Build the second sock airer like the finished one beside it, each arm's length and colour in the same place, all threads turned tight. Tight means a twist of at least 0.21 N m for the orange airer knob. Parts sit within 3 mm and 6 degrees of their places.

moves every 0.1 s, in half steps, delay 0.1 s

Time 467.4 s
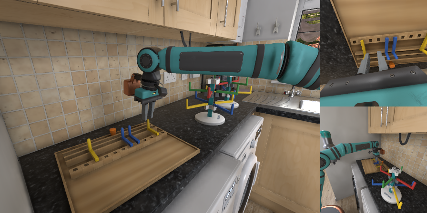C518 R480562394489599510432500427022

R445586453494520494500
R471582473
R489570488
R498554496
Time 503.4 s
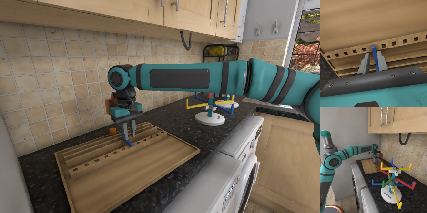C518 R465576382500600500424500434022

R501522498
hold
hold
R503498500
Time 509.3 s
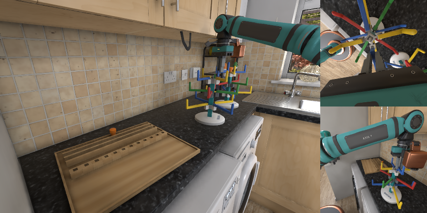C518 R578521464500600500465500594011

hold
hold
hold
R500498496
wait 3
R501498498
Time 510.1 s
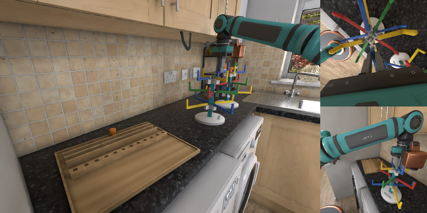C518 R578521464500600500465500594011

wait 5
R501504498501500498500
R503510497
R503518497
R503524497503500499500
R503526499
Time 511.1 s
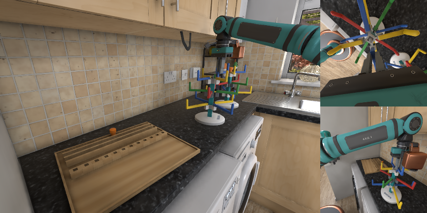C518 R578523464501600500465500594011

R501528498
R501522498
R501518498
hold
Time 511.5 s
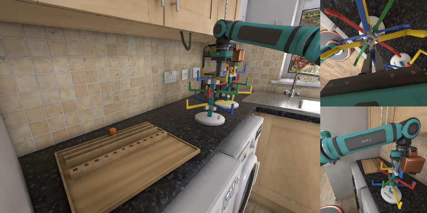C518 R578527464501600501465500594011

hold
hold
hold
R501498496500502500511
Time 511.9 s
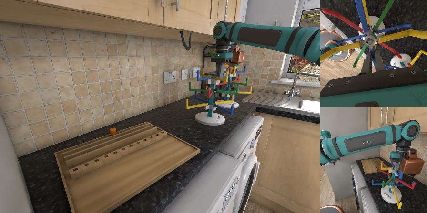C518 R578529464501600501465499594011

hold
hold
hold
R503496499
R503486499
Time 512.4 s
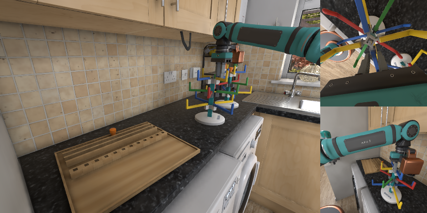C518 R578529464501600501466500594022

R501472498500498500500
R498454495500496500500
R490444486501492498500
R476446466501484496500
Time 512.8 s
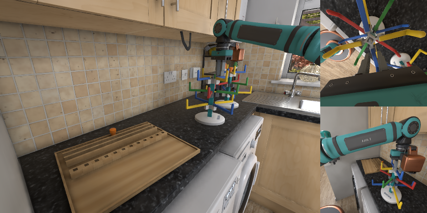C518 R578525464501600501465500594022

R457458445503472493500
R432480418506458491500
R409500400508446488505
R393520393509440487500
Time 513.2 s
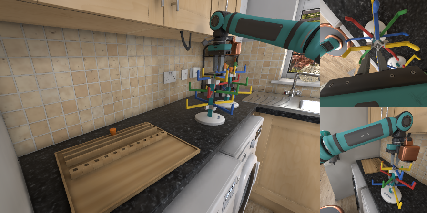C518 R571519455504600503451500587023

R382532394510436487504
R375544403511436488500
R371548410511434491504
R366554420510434493500
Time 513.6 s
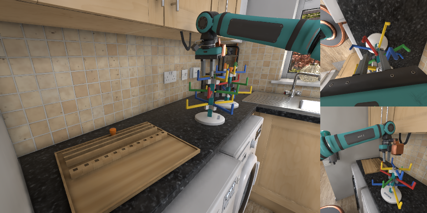C518 R552524440510599511425500566035

R360558430509434495503
R355562440508434497500
R351564446506434499504
R349564452504434500500
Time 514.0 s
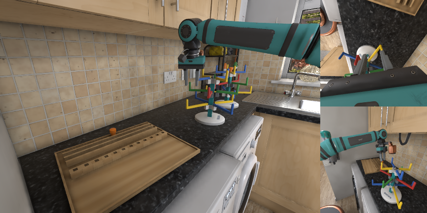C518 R530534429508598519406501535042

R347562455503434501503
R345562458498436502500
R343560459496436503500
R342558460492436502500
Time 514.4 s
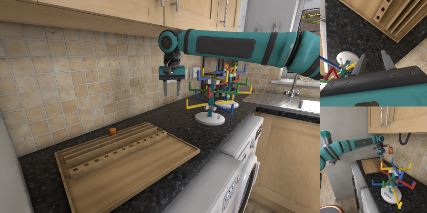C518 R506544422501598522400501500045

R341556460490436500500
R342554462488436499500
R340552464486438497500
R341550466485438495500
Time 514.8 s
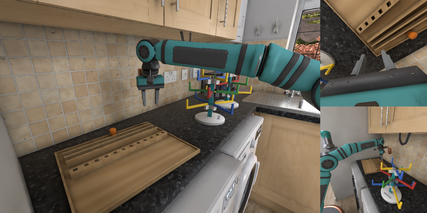C518 R481553416495599516406501466045

R344548469485440494500
R354548474486444493500
R368546478486450492500
R384548483487456491500
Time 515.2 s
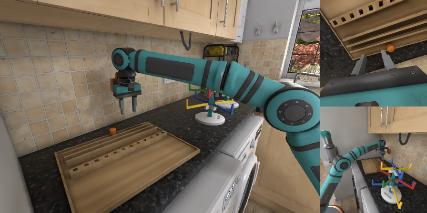C518 R457560411496600507421501438045

R404554487488464493500
R430560492491474495500
R458560493494484497500
R480550496
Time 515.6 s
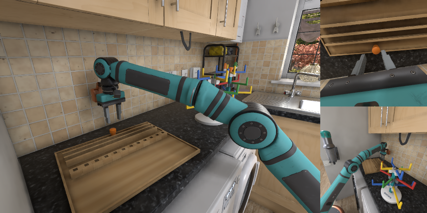C518 R442569409499600501434500425045

R493536498
R500522500
R503510500500500500500
hold
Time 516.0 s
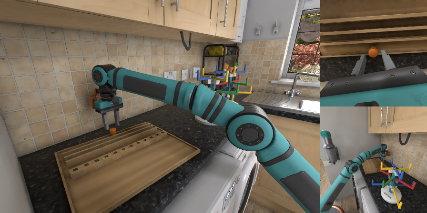C518 R440575409500600500436500423045

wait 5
R504494499
hold
hold
R503496500
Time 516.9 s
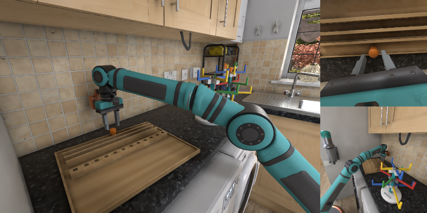C518 R440576409500600500436500423045

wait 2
R503506500
R501514502
R501528502
R503536500
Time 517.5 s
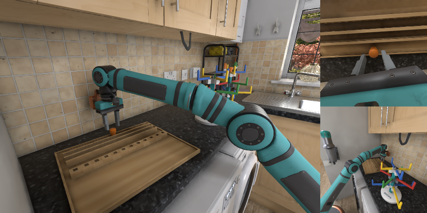C518 R440577409500600500436500423045

R504536499
R504530499
R504518499
hold
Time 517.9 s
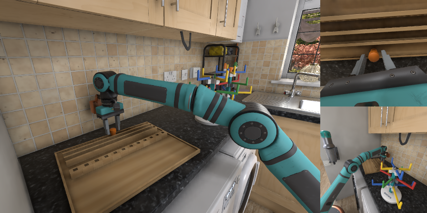C518 R440582409500600500436500423045

hold
R502498499500500500460
R502498499500500500460
R502498499500500500468
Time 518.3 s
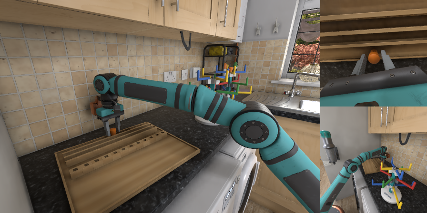C518 R440584409500600500436500423032

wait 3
R503484500
R504470499
R511444501
R527422504501500502500
